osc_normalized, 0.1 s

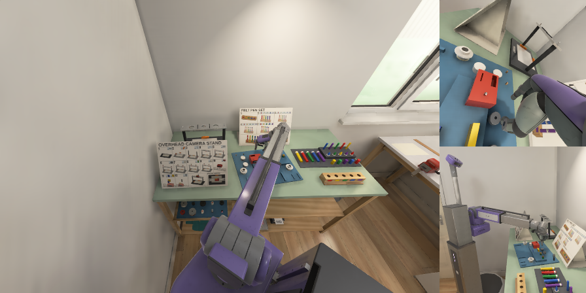R 304 -672 901, 0 0 -100, 90 43 0, 22, tips 15 19 122, 15 76 123, 6 36 87, -9 31 78, -19 32 70. Base. Head -49 44. Camera 9 106 1668, 48 -54 -69, -75 -66 0

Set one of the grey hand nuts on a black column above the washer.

[-0.023, -0.009, -0.006, 0.001, 0.000, 0.083, 0.52, 0.000, 0.000, 0.000, 0.000, 0.000, 0.000, 0.000, 0.000, 0.000, 0.000, 0.000, 0.000, 0.000, 0.000, 0.000, 0.000, 0.000, 0.000, 0.000, 0.000]
